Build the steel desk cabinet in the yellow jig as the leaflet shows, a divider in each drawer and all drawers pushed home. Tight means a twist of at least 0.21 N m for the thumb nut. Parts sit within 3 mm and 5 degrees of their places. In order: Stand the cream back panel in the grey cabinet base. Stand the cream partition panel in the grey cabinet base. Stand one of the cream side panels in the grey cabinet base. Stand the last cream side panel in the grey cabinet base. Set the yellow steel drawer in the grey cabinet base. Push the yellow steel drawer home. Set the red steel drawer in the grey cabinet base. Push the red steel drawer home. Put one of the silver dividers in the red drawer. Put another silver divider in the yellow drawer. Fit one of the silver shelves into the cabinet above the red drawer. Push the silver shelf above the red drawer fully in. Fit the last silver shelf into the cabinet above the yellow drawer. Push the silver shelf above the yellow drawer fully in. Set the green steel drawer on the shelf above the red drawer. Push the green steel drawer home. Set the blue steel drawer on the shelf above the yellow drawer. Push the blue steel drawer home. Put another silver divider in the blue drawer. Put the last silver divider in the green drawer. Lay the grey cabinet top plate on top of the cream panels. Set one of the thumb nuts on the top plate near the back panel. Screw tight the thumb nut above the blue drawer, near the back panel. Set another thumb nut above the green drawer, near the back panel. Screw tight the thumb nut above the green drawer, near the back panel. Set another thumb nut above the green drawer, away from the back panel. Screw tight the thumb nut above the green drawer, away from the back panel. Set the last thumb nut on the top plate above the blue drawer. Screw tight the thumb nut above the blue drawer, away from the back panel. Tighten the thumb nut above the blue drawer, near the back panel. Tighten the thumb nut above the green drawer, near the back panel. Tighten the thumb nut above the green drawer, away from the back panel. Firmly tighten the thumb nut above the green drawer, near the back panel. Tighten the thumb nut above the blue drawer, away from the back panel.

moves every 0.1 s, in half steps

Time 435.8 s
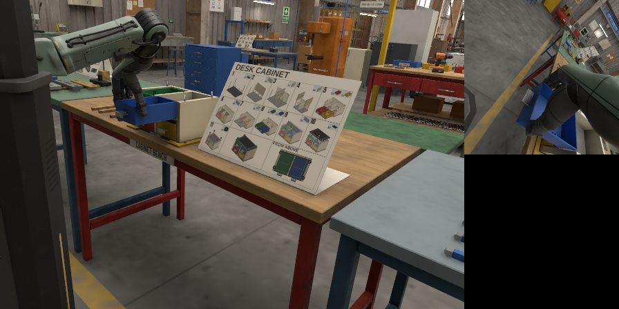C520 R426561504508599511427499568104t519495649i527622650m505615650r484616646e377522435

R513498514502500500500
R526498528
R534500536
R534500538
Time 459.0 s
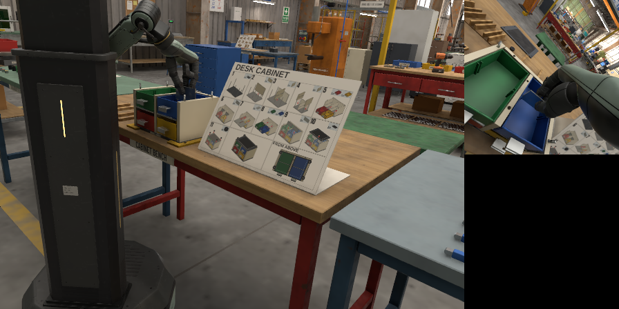C520 R460552544516599496564493576000t520547648i531565650m508565649r486551567e372532566

hold
hold
hold
R500520500
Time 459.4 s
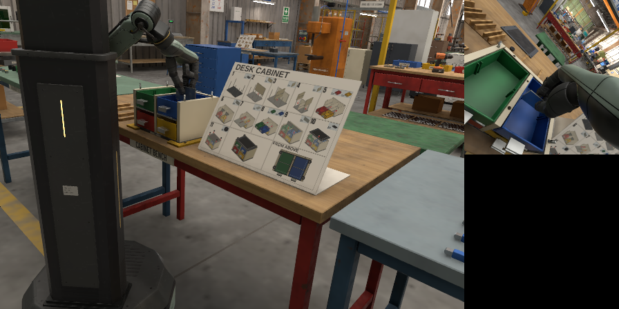C520 R460552544516599496564493576000t520547648i531565650m508565649r486551567e372532566

R500540498502502500500
R500542498
R500534500
R500518500
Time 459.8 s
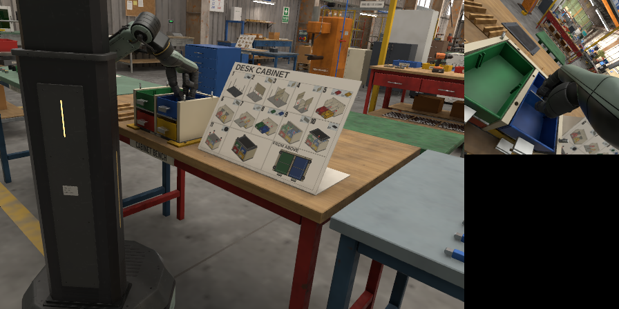C520 R460561544516599496565492576000t520547648i531565650m508565650r486551567e369532568

R500504500
R500500500
hold
Rt501509497i499495498m499495498
Rt500503499i500498499m500498499
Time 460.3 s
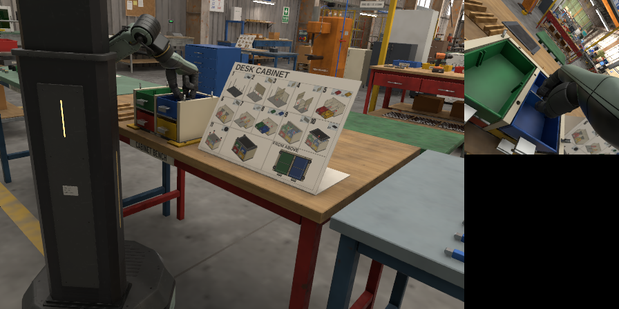C520 R460562544516599496565492576000t520547648i531565650m508565650r486551567e369532568

Rt500499500i500501500m500501500
hold
Ri500501500m500501500
Rt500499500i500501500m500501500
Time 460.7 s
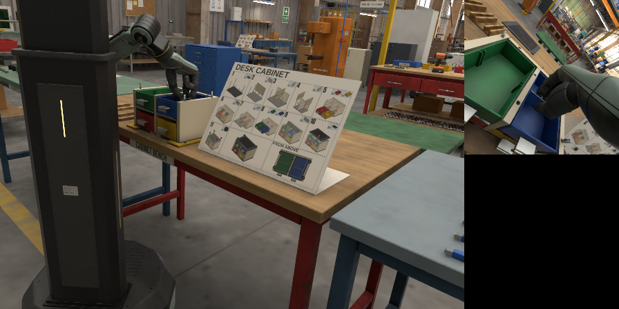C520 R460562544516599496565492576002t520546648i531567650m508567650r486551567e369532568

Rt500497500i500503500m500503500
Rt500494500i500506500m500506500r500499504
Rr500499506
Rr500499506
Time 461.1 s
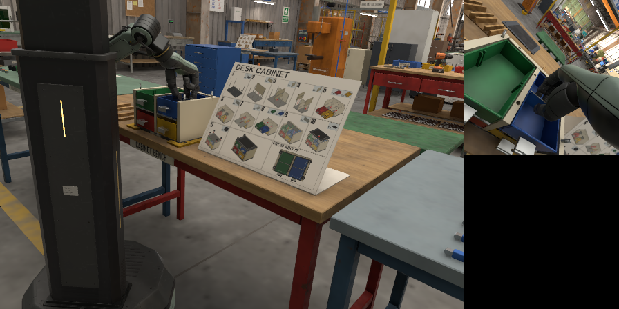C520 R460562544516599496565492576013t520540648i531572650m508572650r486550572e369532568

Rr500499507
Rr500499506
Rr500499505
hold
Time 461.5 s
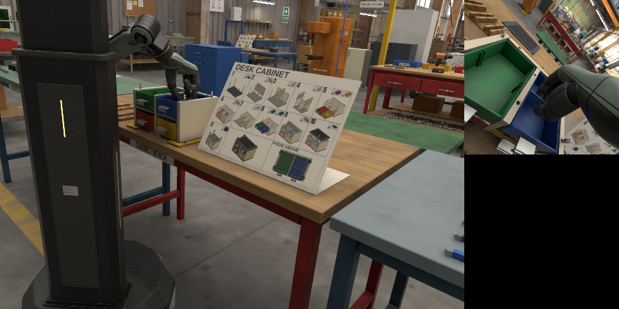C520 R460562544516599496565492576014t520540648i531573650m508573650r487549579e369532568

hold
R500472500
R505446503
R534442516500500502500
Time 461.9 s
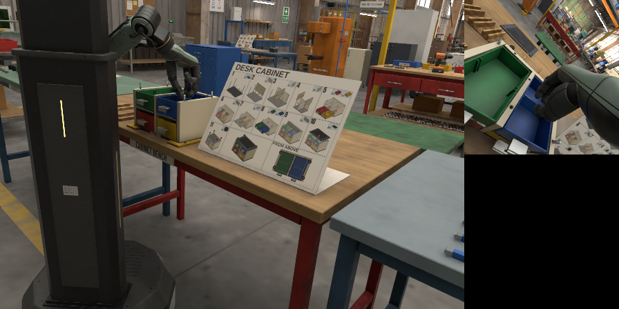C520 R460555544516599496565492576014t520540648i531573650m508573650r487549580e371532567

R567454530503500504500
R593476539503498504500
R606496544505498503500
R609506546505500503500
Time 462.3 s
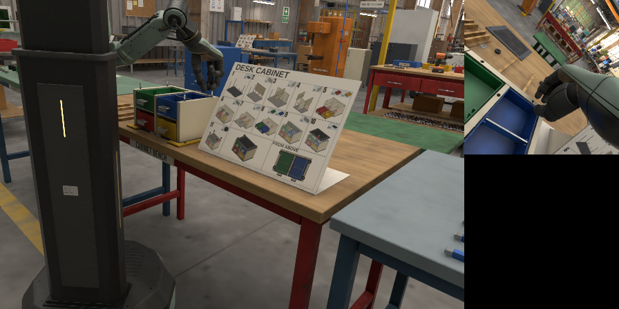C520 R482550553512599498565493576014t520540648i531573650m508573650r487549580e385533557

R609510546505500503500
R610514544504500501500
R610514542504500501500
R610516540504500501500
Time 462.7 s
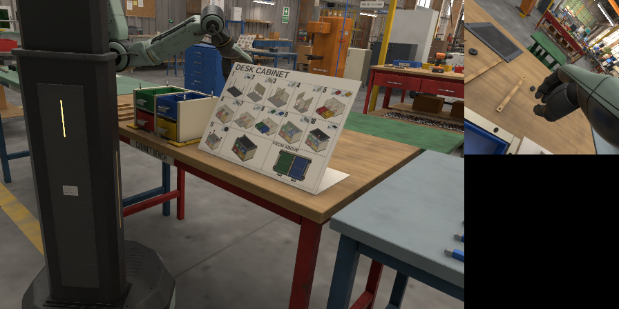C520 R506553563508600501565494576014t520540648i531573650m508573650r487549580e405529554

R610518540504502501500
R610518540504502501500
R610518540502502502500
R601520537502502500500
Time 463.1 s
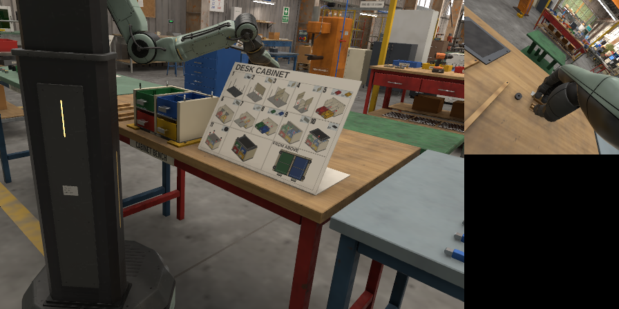C520 R530557572505600503566495575014t520540648i531573650m508573650r487549580e426522554

R594524535502502500500
R583526529502502500500
R572530523500504500500
R563534522500504500500
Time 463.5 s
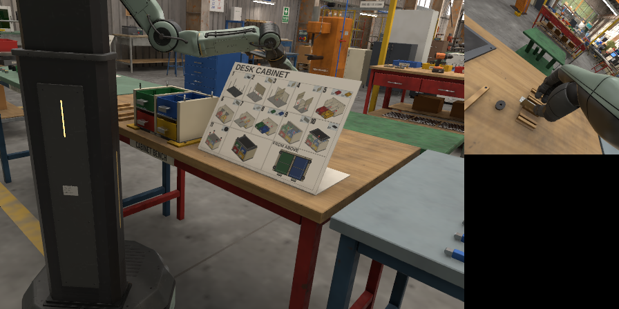C520 R548563578502600504567496574014t520540648i531573650m508573650r487549580e442511555

R546542515
R524550508500502498500
R509538502
R502514500
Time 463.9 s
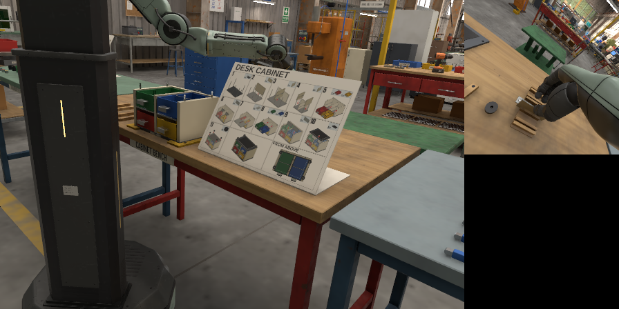C520 R553571580502600504568496573014t520540648i531573650m508573650r487549580e450505556

hold
hold
hold
R500524500
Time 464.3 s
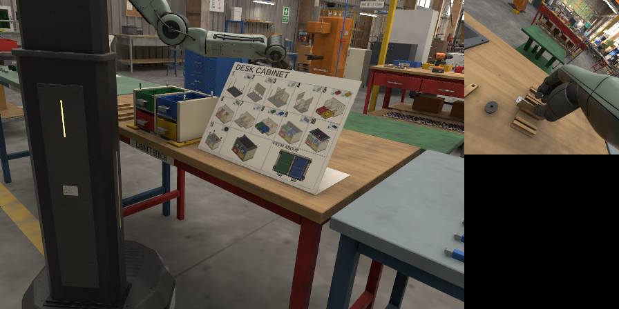C520 R553572580503600504568495573014t520540648i531573650m508573650r487549580e449506556

R498546500
R498548500
R500540500
R500522500
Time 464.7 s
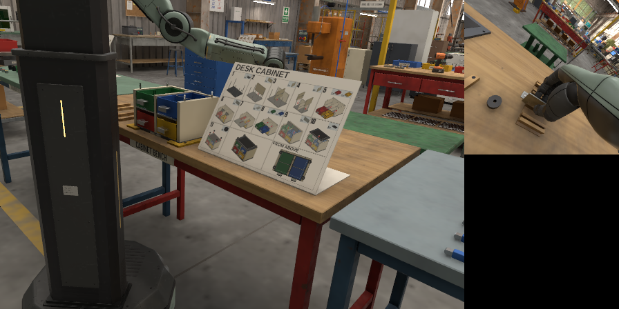C520 R553582580503600504568495573014t520540648i531573650m508573650r487549580e451504556

hold
hold
Rt500501500i499499500m500498500
Rt500504500i499495500m500495500
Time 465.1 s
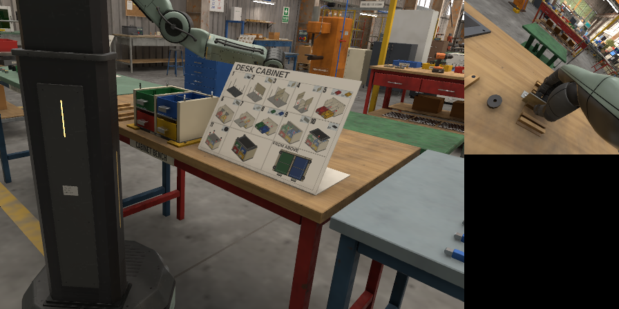C520 R553582580503600504568495573013t520540648i531572650m508572650r487549580e451504556

Rm500495500
Rt499504500i500495500m500494500
Rt499504500i500495500m500494500
Rt500504500i500495500m500495500
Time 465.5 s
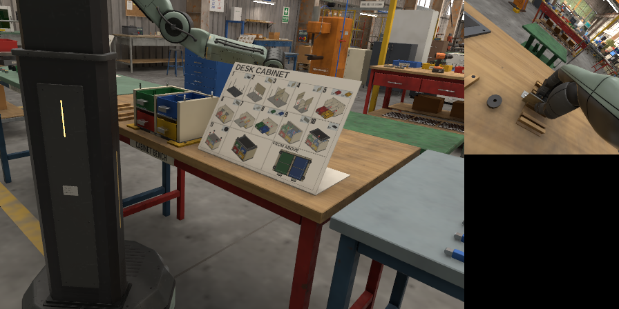C520 R553582580503600504568495573001t519545649i531565650m509565651r487549580e451504556

Rt500502500i500495500m500499499
Rt501504498i500498499m499497498r500500499
Rt501510496i499497498m499495497r500500496
Rt502514495i498495497m499493497
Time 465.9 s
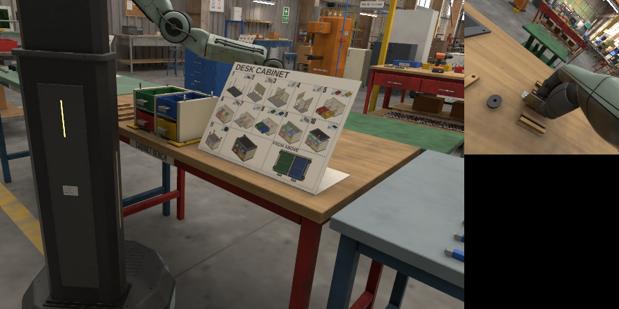C520 R553582580503600504568495573000t519546648i531564650m508564650r487549577e451504556

Rr500500496
R500496498r500500497
R500472500t501512496r500500497
R494446503r500501497
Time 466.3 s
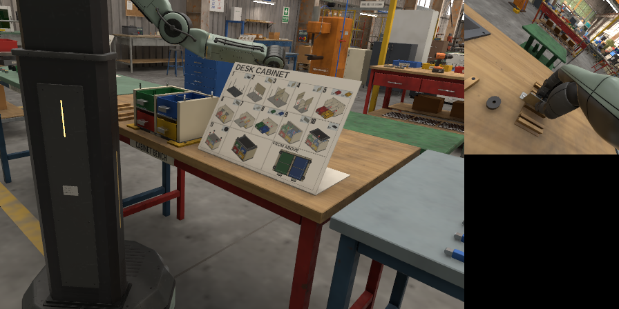C520 R553577580503600504568495573000t519547648i530564649m508564650r487549573e451504556

R478442514
R460454526500498500500r500501497
R451458532498496500500
R440462538498496500500r500501497
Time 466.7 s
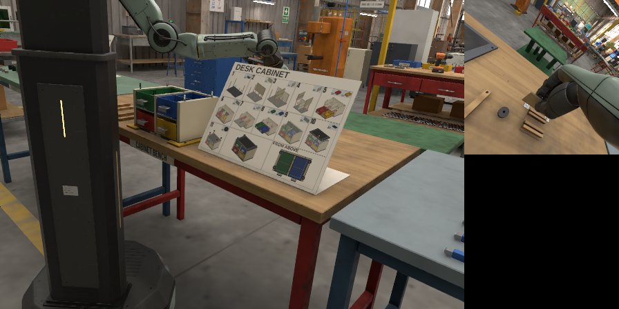C520 R544566586504600503567495574000t519547648i530564650m508564650r486550569e441512559

R430468546498496500500
R419472553498496500500
R410470558500494500500
R402470562498494500500
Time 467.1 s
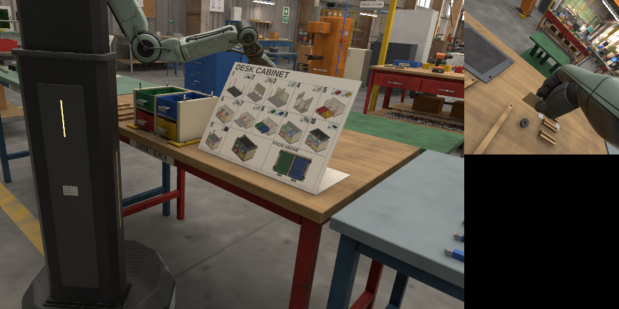C520 R526560598505600502564495577000t519547648i530564650m508564650r486551568e426522563

R400470562498494500500
R398474563498494502500
R398474563498494502500
R400474562500494500500
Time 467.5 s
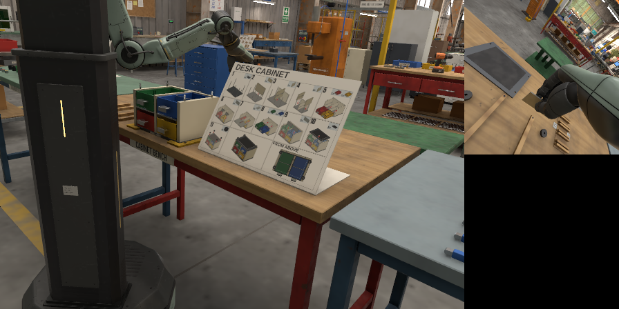C520 R504553611506600500561496579000t519547648i530564650m508564650r486551568e410528566

R400474562500494500500
R398474563498494500500
R398474563498494500500
R398476561500494500500
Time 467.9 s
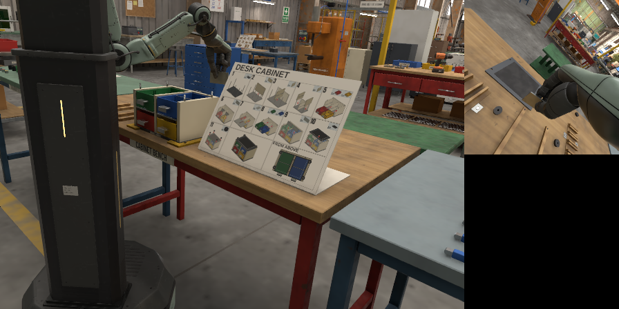C520 R481547625508600499558496582000t519547648i530564650m508564650r486551568e396531567

R398476561500494500500
R398474561500494500500
R397474559502492500500
R401476556502492500500
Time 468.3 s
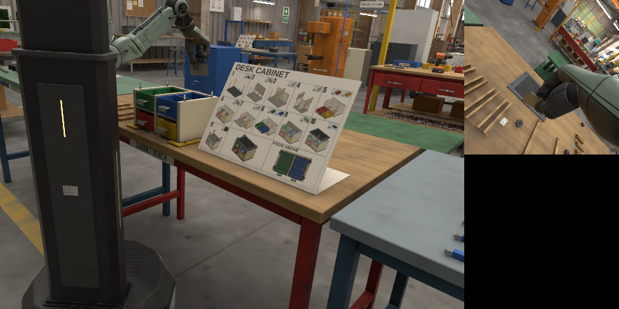C520 R459542638509600499554495584000t519547648i530564650m508564650r486551568e387532565

R408478553500494500500
R430482540500496500500
R467492519
R495498505502498502500
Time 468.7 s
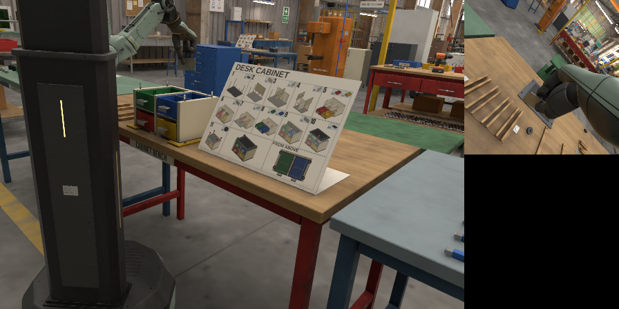C520 R447539645510599499552495585000t519547648i530564650m508564650r486551568e384533564

hold
R500502500
hold
B498500499
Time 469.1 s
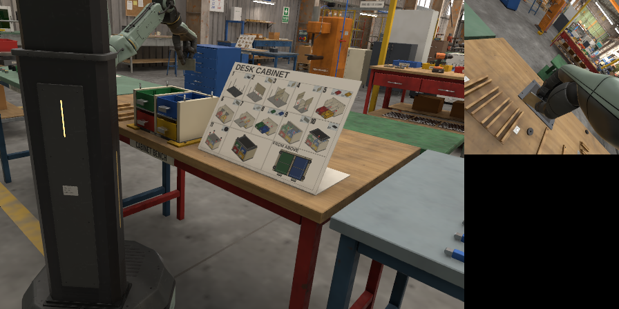C520 R447539645510600500551495586000t519547648i530564650m508564650r486551568e384533564

B492500496
R502498498 B483500492
B474500488
Rt500512496r500501499 B465501484
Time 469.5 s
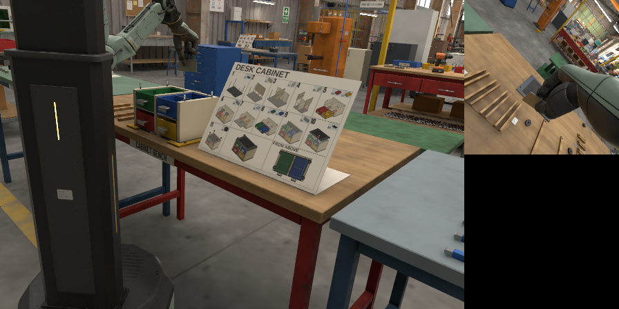C520 R450539635510600500554495584000t519547648i530564650m508564650r486551568e384533557

B457501480
B451501479
B446501477
B443501475
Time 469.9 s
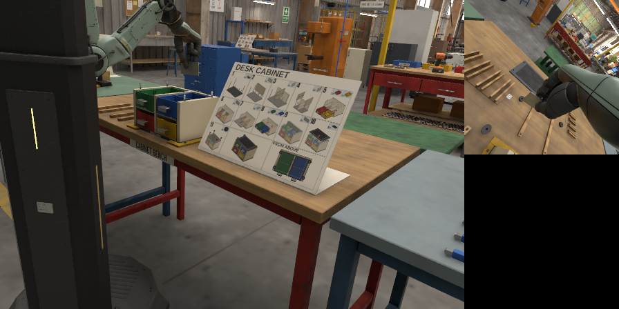C520 R455539607510600499559495580000t519547648i530564650m508564650r486552567e384533535

B441501474
B441501473
B443501474
B446501475
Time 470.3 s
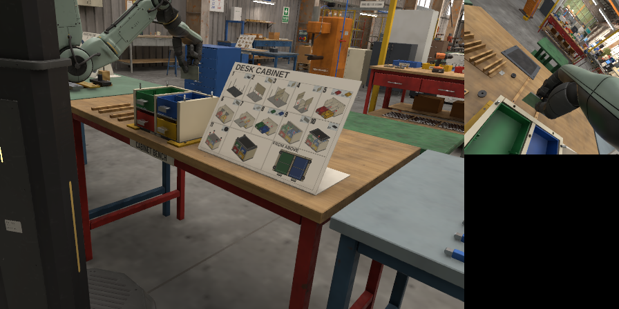C520 R459539574510600499566495575000t519547648i530564650m508564650r486552567e382533509

R500500502 B450501478
B456501481
B464501484
B472501488
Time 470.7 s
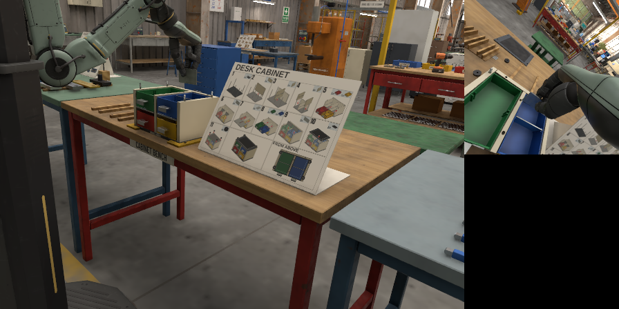C520 R460539551510600498570494571000t519547648i530564650m508564650r486552567e379533489

R499502506 B481500492
B490500497
hold
hold
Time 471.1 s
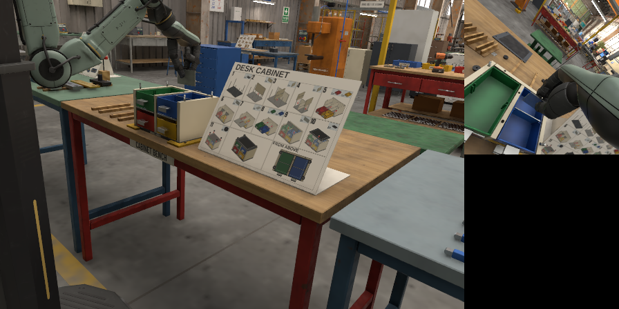C520 R459539547510600498571495571000t519547648i530564650m508564650r486552567e378533484

hold
hold
hold
R475498517
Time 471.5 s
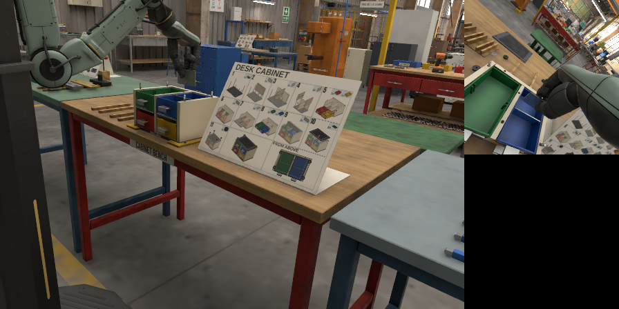C520 R459539547510600498571495570000t519547648i530564650m508564650r486552567e378533484

R450498538500498500500
R431496552500496500500
R420496558500494500500
R421504556500494500500
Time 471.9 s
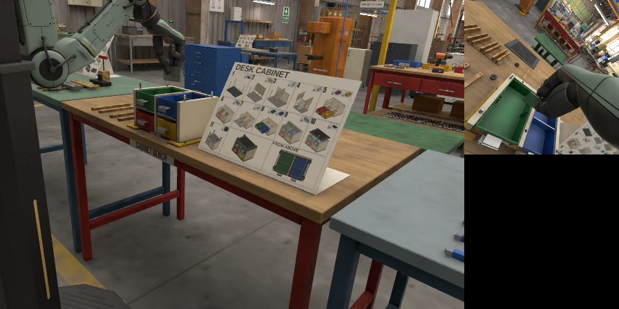C520 R443538559510599498568495573000t519547648i530564650m508564650r486552567e375533482

R434514546500496500500
R461530528
R488540511
R500528500
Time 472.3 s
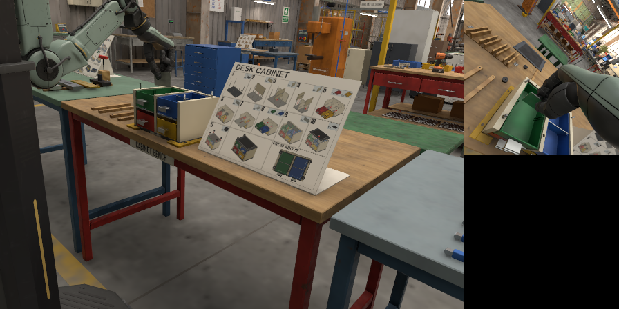C520 R436545564510599497568495574000t519547648i530564650m508564650r486552567e373533479

R502510498
hold
hold
hold
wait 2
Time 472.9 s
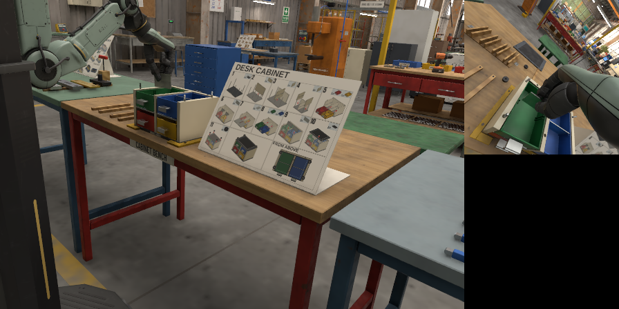C520 R436545564510599498567495574000t519547648i530564650m508564650r486552567e372533478

R498502502499492496500
R497506507501488494500
R497506505501492496500
hold
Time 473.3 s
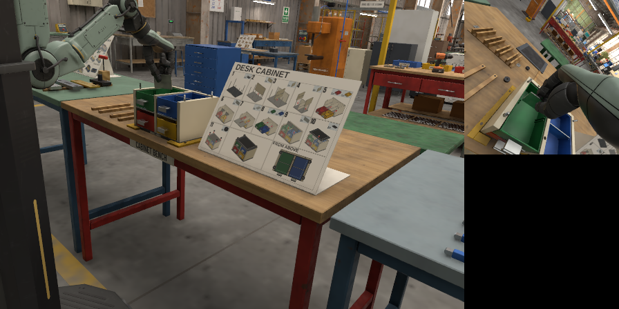C520 R436546565513599498563493577000t519547648i530564650m508564650r486552567e371533477

hold
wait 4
R502500500
R502502500498500498500
R502504502
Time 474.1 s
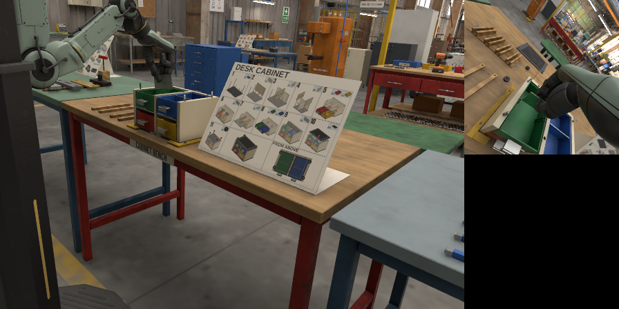C520 R436547565514599498563493578000t519547648i530564650m508564650r486552567e371533477

R500506502
R500508500
R500508498
R498508500500500502500
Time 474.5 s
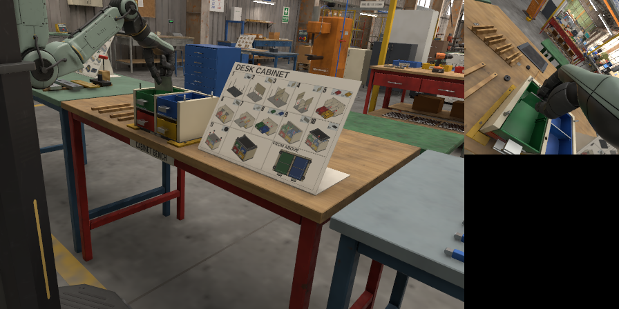C520 R436549565514599498563493578000t519547648i530564650m508564650r486552567e371533476

R496506503t499511496
R498506502503500504500
R502508498505500505500
R503508495507500505500
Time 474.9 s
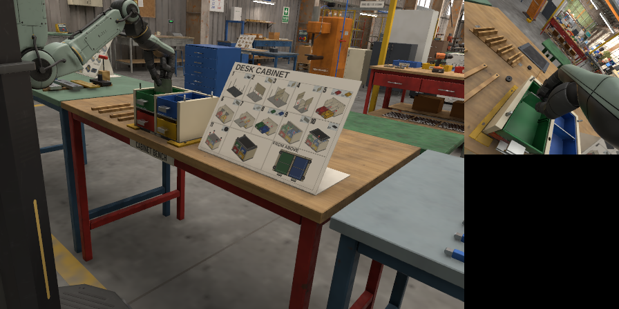C520 R436550565511599500563493577000t518546648i530564649m508564650r486552567e370533476

R502508498505500505500
R502508498503500504500
R504508497503500504500
R502506498
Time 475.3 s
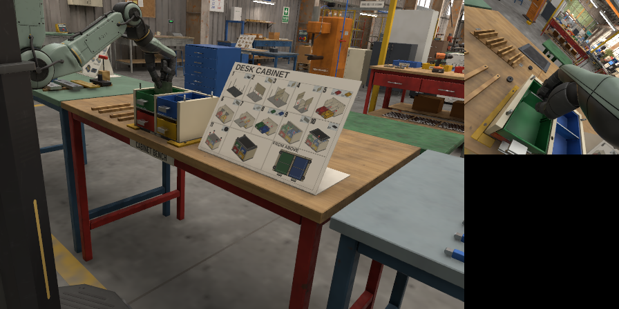C520 R436552565508600503563493577000t518546648i530564649m508564650r486552567e369533475

R500502500
hold
R500500500
hold
R500512500
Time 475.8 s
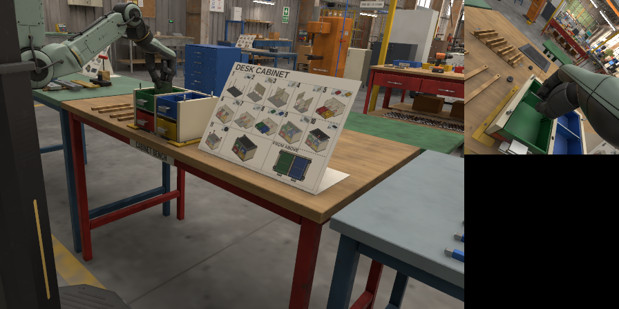C520 R436553565508600503563493577000t518546648i530564649m508564650r486552567e369533475

R500532500502502500500
R500542500
R500540498502502500500
R500528498502502500500
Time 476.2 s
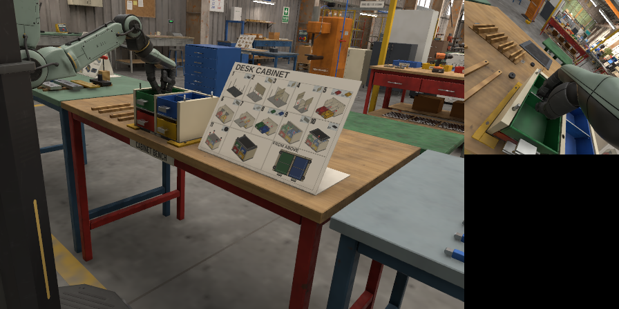C520 R436561565508600504564492576000t518546648i530564649m508564650r486552567e367532472

hold
hold
hold
Rt500506498i500497499m500496498
Rt500499500i500499500m500499500
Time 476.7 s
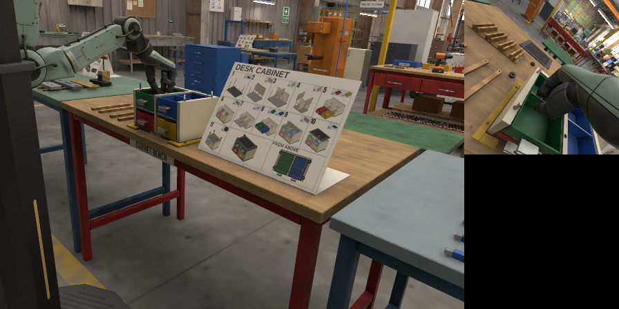C520 R437562565508600504564492576000t518546648i530564649m508564650r486552567e366532471

Ri500501500m500501500
hold
Rt500500499i500501500m500501500
Rt500499500i500502500m500502500
Rt500495500i500506500m500506500r500500501
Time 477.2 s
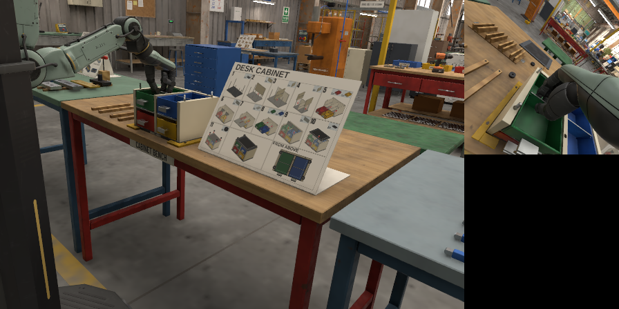C520 R436562565508600504564492576004t519544648i530567650m508566650r486552567e366532471

Rt500494501i500506500m500508500r500498506
Ri500505501
Rt501499501r500499506
Rt501500500i500501500r500499506
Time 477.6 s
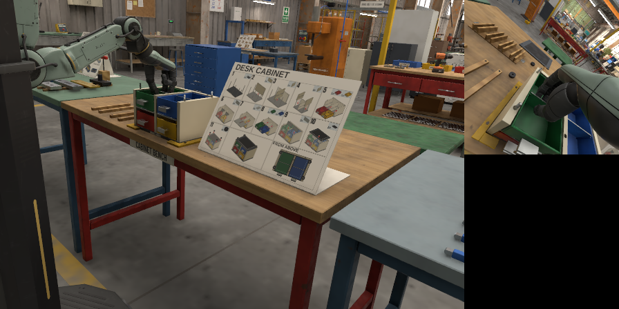C520 R436562565508600504564492576015t519539649i530573650m508573650r487550574e366532471

Rr500499506
Rr500499504
hold
hold
R500474500t500496500i501504500m500503500
